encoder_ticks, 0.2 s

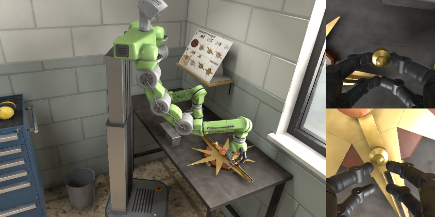R joints 3 24 14 64 133 129 118, 590 -226 876, 0 0 -100, 98 21 0, 16, tips 17 -17 145, 18 16 145, -18 15 145, -18 -15 145. L joints -31 -23 48 93 105 165 81, 360 27 926, 0 0 -100, -57 82 0, 18, tips 18 17 146, 18 -17 146, -18 -5 142, -18 6 142. Torso joints 771. Base. Camera 238 -1458 1864, -5 88 -48, 100 8 5
2083,2324,2213,2780,3564,3519,3391,16,17,-17,145,18,16,145,-18,15,145,-18,-15,145,1692,1791,2591,3108,3244,3925,2973,18,18,17,146,18,-17,146,-18,-5,142,-18,6,142,771,0,0,2048

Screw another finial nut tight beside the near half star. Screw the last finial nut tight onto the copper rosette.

2083,2325,2212,2778,3566,3517,3381,40,18,-30,147,18,26,147,-18,24,146,-18,-24,146,1691,1793,2592,3105,3243,3926,2973,3,18,0,138,18,7,135,-18,6,136,-18,-5,136,771,0,0,2048
